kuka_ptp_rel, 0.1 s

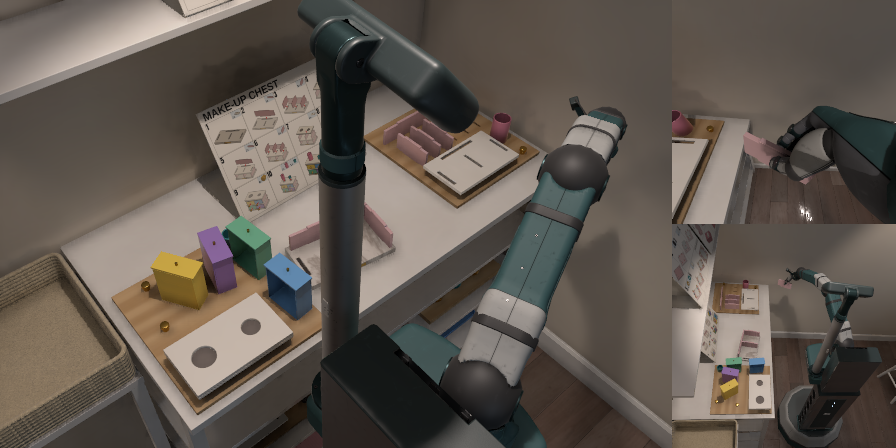R joints -20 51 66 28 53, 750 286 996, -1 51 -86, 91 -35 -22, 3, tips 16 36 124, 22 54 125, 4 55 125. Torso joints 653. Base. Camera -405 -228 1980, 44 53 -73, 77 -64 0

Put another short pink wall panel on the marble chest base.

PTP_REL {A1 0.03, A2 0.25, A3 -0.35, A4 0.16, A5 -0.02}
GRIP(0.0)
SET_base({forward -27.2, left 0.3, turn_left -1.50})
